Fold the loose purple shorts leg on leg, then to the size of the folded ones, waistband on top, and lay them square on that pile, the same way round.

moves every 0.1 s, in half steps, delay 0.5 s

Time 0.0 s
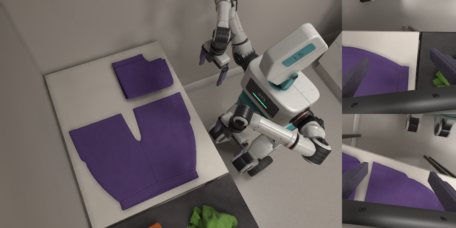C563 R567794459500600500555500417128e580745530 L582806376500600500555500417128e651753349

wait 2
R497498504500502500500
R493496508498504501500
R487494511496506502500e507504514
R485494516495508503500e511504519
R481492520495510503500e514508524
R477490526492512502500e514510529
R473488531490514503500e516514534
R471488536490516503500e518518538
R471490541490516503500e519520540
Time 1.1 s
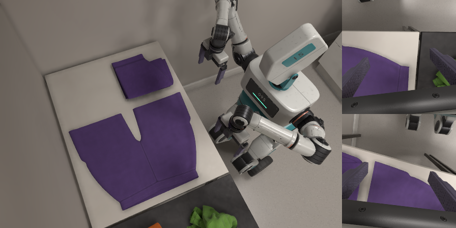C563 R565793460499600498552499415128e581745532 L582806376500600500555500417128e651753349

R470492543487518502500e518524542
R470494548486518502500e519530544
R467496551485518501500e520536546
R468500553484518499500e517540545
R470506552483518497500e514546544
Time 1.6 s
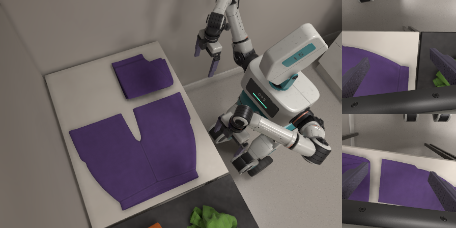C563 R558790469497599489541492409128e585749541 L582806376500600500555500417128e651753349

R471512550483516497500e511550541
R470518548482516495500e507554539
R472524542481514493500e502560537
R473528537481510493500e497562530
R474534528483506493500e492562524
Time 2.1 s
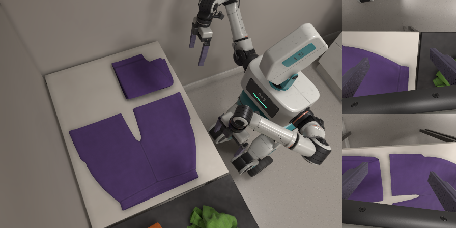C563 R549789484494596473523475406128e590761556 L582806376500600500555500417128e651753349

R474538519485504492500
R476540509485502492500e479560512
R478542500485500492500e471560505
R479544488487496491500e466560499
R480544476491494491500e461556492
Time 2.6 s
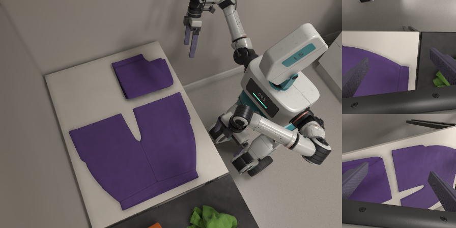C563 R541795494495590458511458410128e591775564 L582806376500600500555500417128e651753349

R482540467495490494500e452546483
R483534459496488495500e450538479
R485532454498486496500e452530474
R487526451501486497500
R491522449504486500500e451514463
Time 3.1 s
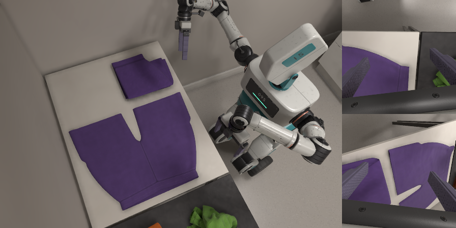C563 R534808493504583444508444418128e582795566 L582806376500600500555500417128e651753349

R491518449506484504500e455500466 Le500496500
R491512449507484505500e460490462
R490508447511484508500e458482458
R493506452514486511500e463474460 Le500498500
R493502463514488511500e472470465
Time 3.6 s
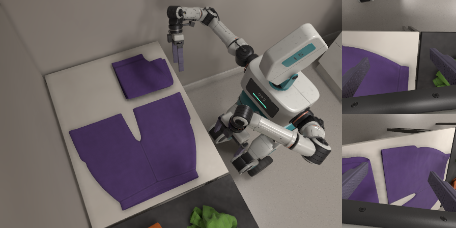C563 R530816481514582445517443419128e568803558 L582806376500600500555500417128e651753349

R492498469517490512500e478464468
R490496474518492514500e479460466
R488494479516494515500e486460471
R489492485516496515500e492456475
R487488491516498515500e496456478
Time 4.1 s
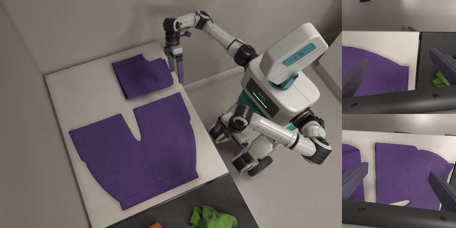C563 R528818468515589456532454417128e558797548 L582806376500600500555500417128e651752349

R487486495516498515500e499458479
R485488501516498515500e502460481
R484486503516500515500e504464485
R487484504513502514500e507464486
R487484506511502513500e508468489
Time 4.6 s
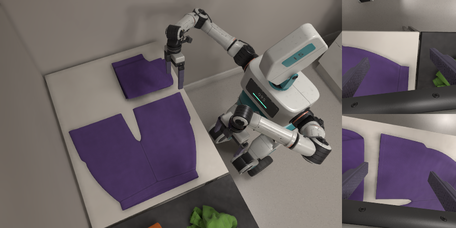C563 R525817463506596471541471413128e555788541 L582806376500600500555500417128e651753349

R488486508510502511500e507474492
R488488508509502509500e507476492
R490488507508502507500e508478494
R492490506505502506500e506484495
R495494504504502505500e504490498
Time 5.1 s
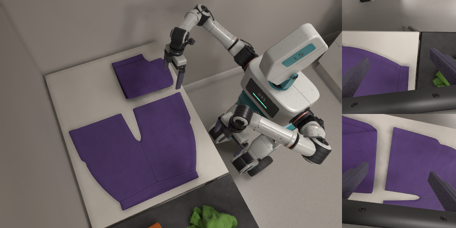C563 R522813463493599485544490411128e555777536 L582806376500600500555500417128e651753349

R497496504e502494499
hold
R500500500
hold
hold
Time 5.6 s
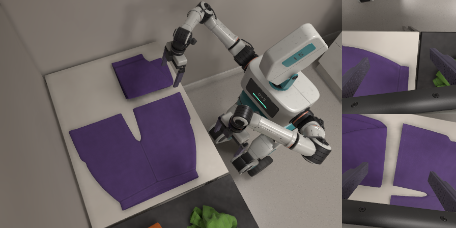C563 R519809465485599493542500409128e557770534 L582806376500600500555500417128e651753349

B501500497
B503500488
B507500474
B512500460
R499502503 L496500502 B515499449
B518499439
L499500503 B519499432
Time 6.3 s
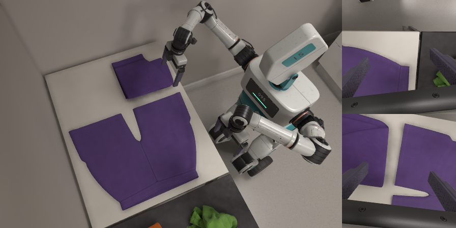C563 R519809466485599493542500409128e558770535 L582806376500600500555500416128e651753349

B520499428
B521498428
R501500502 B520498431
B518499436
B516500444
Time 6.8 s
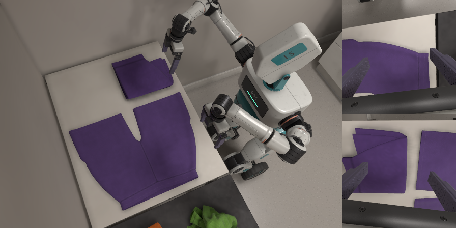C563 R517809489484599496524500403128e566770547 L562806389500600500538500408128e628753349

R501498497 B513500455
B509499467
L502500499 B505499481
R500500500 B503500496
R498500496 L500500496 B505500512
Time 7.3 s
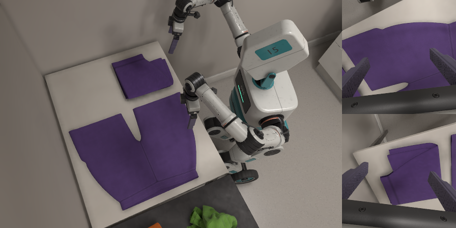C563 R521809521483599500498500400128e584770564 L538806412500600500513500401128e591753356

B510500527
R496500497 B517501541
L499500498 B522501552
B526502562
R499500498 B528502568
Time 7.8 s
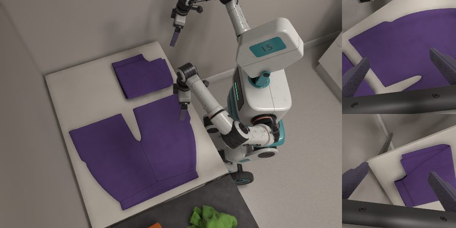C563 R523809530483599501490500400128e592770569 L532806420500600500505500400128e577752362

B529502570
B529502569
L502500499 B527501565
B524501557
L501500502 B519501546
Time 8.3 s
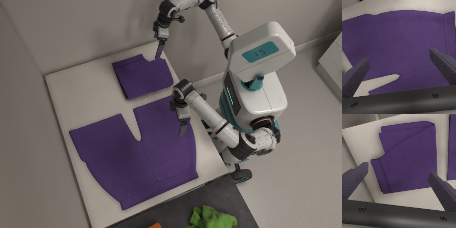C563 R496809500483599498512500401128e554770553 L528806395500600500526500404128e585753348

R501500502 B513501533
R502500504 B507500519
hold
R500498504 L499498503
hold
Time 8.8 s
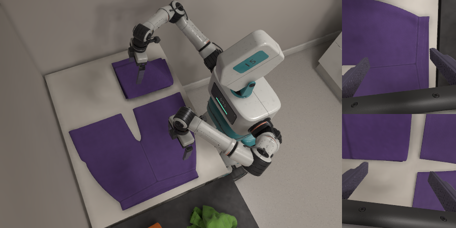C563 R473809463485599495534500406128e518770528 L529806368500600500548500412128e596753336

R500500500
hold
hold
R490502489499500503497 L491502491498500501497
R479504479497500504492 L482504480499502503493
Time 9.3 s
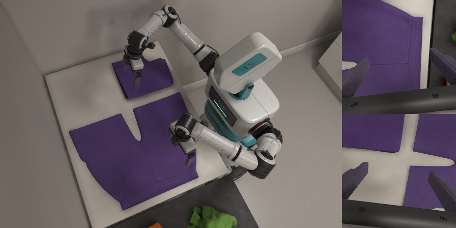C563 R471809458484599494537500407128e514770525 L530806365500600500551500414128e597753335

R471506472498500505500 L474508473499502503500
R466508465498498505486 L469510468498502505487
R461510461497498508500 L465512468496502506500
R458512458495498509493 L460514464496502506493
R454516455495500509500 L457516461496502506500
R450518451496500511492e487494464 L456518459497502508493e485512501
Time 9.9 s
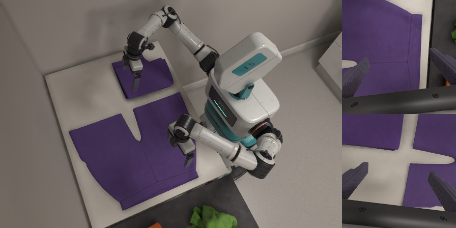C563 R469809456483598493537500407128e513770523 L528807363499600499550500414128e597753334

R446520448494498512500e486496462 L453522458495502509500e485512501
R445524451494498512492e483502464 L451526457495502509492e480516501
R441528451494498512500 L447528459495504509500
R440530449495498513492 L446532457494504510492
R440532449495498513500 L447534459494502510500
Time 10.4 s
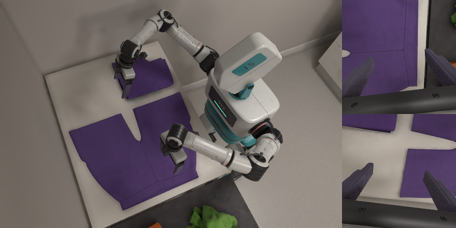C563 R457813444476597490538500408099e508768513 L517811353494600497548500413101e592758334

R438532450493498512491 L448536461495502509492
R436534451493500512500 L448538461495504509500
R437536452495500513492 L448538461495504509492
R440538453495498513500 L450538464496502511500
R440538458493498512493e487522460 L451540466494502512493
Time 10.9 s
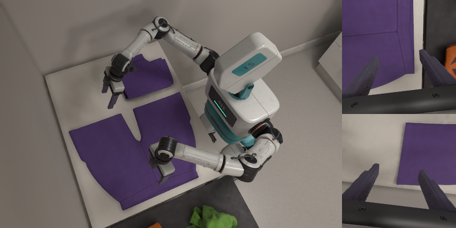C563 R442820431467593486540500408083e504770504 L504817342486599493546500411085e587762334

R441538460493498512500 L451540468494504510500
R443536461494498512495 L455538471495504507494
R446538466496500511500 L458538473497502508500
R450540469496500511497 L460540477497500508496
R453540471495500509500 L464540480496500506500
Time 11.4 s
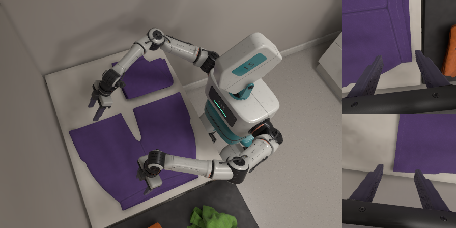C563 R425830418457588481541500409066e499776491 L490828331478597490544501410069e579771334

R457540476496500506497 L465540483496500506496
R462538481496500506500 L469536486496500506500
R466534481497500508500 L472534489498500505500
R471528485 L478530491497500504500
R477522489500500504500 L481524493497500504500
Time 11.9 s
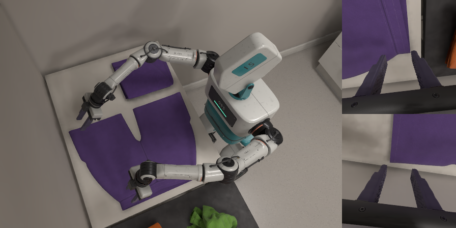C563 R409842407449583476542500409051e495786476 L477840323471595487541500409052e571782338

R488512493499502503500 L489512496499500503500
R496504497498502501497 L497504499500500500497
hold
R501500502500498500497
R500500500500498500497 L500500500500500500497
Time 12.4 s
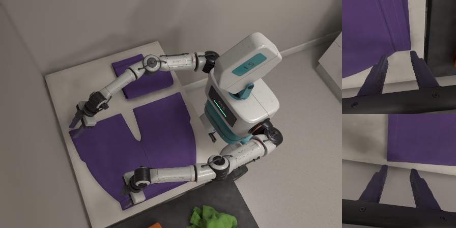C563 R399851402445580475542500409048e496796465 L469850320467593485541500409048e566790342

R500500500500500500500 L500498500500500500497
hold
R500500500
hold
hold
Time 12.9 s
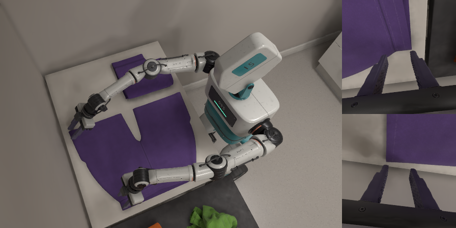C563 R399852401444579474542500409045e496796465 L469851319466593485541500409048e565791343

hold
R500504500 L500506500
R500508500 L500510500
R500512500 L499516498
R501514502 L500518500
R501516502 L500520500
R501516502 L500522500
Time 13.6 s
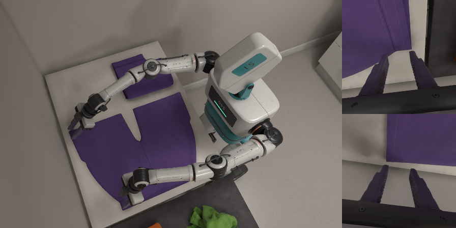C563 R398852401444579474542500409045e496796464 L469850319466593485541500409045e565791343

R500518500 L500524500
R500518500 L498522501
R500516500 L498520501
R501514502 L499518503
R501512502 L500516500
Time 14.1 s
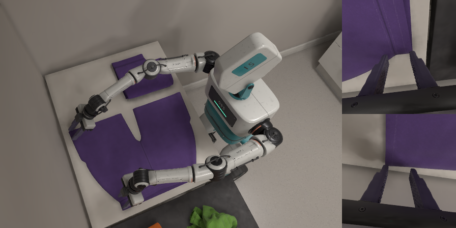C563 R399856402444579474542500409045e496798465 L468855319466593485541500409045e565793342

R501512502 L500512500
L500514500
hold
hold
R500512500501500497494 L500512500502500499494
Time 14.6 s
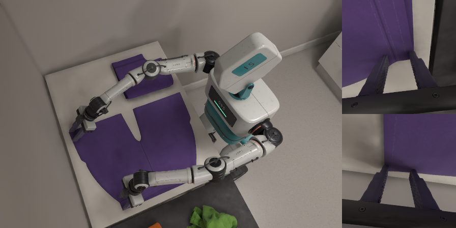C563 R399860402444579474542500409045e495800465 L468860320466593484541500409045e565795342

R500510500501500497490 L500510500502500499490
L499510503
R501510497502500499490 L497510504502500499490
R503510496 L498510505502500499490
R504510494499500498490 L498510505500500500490
R504510494 L496510506
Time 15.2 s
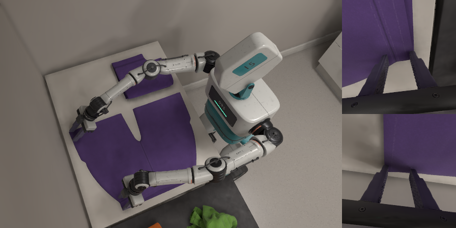C563 R399860402444578474542500409045e495800465 L468860319466593484541500409045e565795341

R504510494501500497490 L496510506502500499493
R504510494 L497510508
R504510494 L499510507501500497495
R505510493 L497510508
R505510491 L496510506502502499495
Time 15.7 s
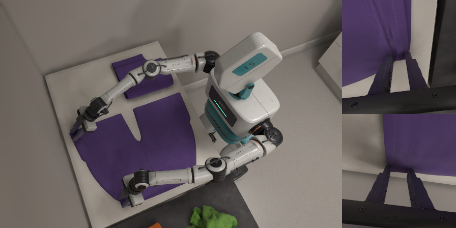C563 R399860401443578474541500409035e495800465 L468860320465592484542500409026e565795341

R504510494499500498490 L496510506
R504510494499500498490 L496510506500500500496
R502510495501500497492 L497510508
R504510494501500497492 L496510506
R504510494500498500495 L498510505
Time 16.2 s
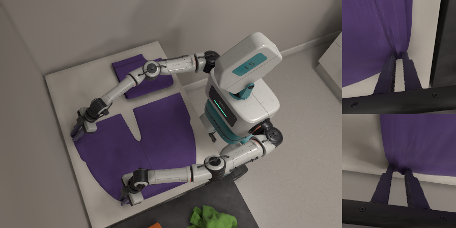C563 R400860400443578475541500409025e496800464 L467860322466593484541500409010e565795343

R504510494 L497510508
R502510495501500497500
R504510494 L496510506
hold
hold
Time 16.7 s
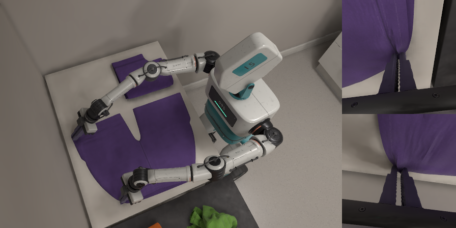C563 R400859399443578474541500409004e496799464 L467860323465592484542500409004e564795343

hold
R504494498500500500500 L502500504
R506480499 L503488505
R508468503499500503500 L504482503499500503500
R510466506497500504500 L505478502
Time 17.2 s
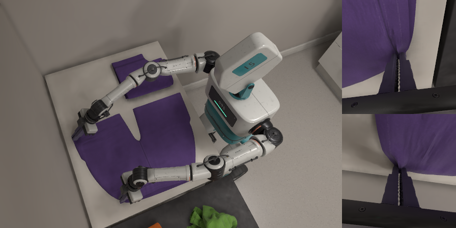C563 R401859398443578475541500409004e496800463 L466860323465592484542500409004e564795344

R514466507 L508478503500500504500e517470481
R517466507497500504500 L510480506500500504500
R520462508 L512478503497500504500
R520462510497498504500 L513476505497500504500
R521460512498498505500e504462536 L514476507500500504500
